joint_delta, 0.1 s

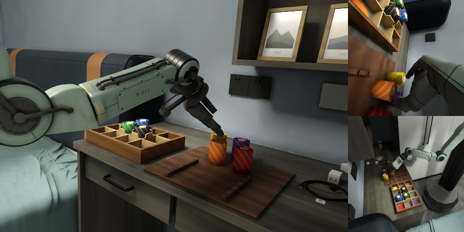R joints 36 22 88 22 -58 -84, 679 -374 119, 35 -61 -71, 87 49 0, 43, tips 19 13 149, 19 99 150, 8 52 89, -14 48 79. Torso joints 626. Camera -85 -465 311, 94 27 -21, 29 -96 6

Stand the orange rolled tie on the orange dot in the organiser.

R516507473517512474500t500501500i500500500m500500500r500500500
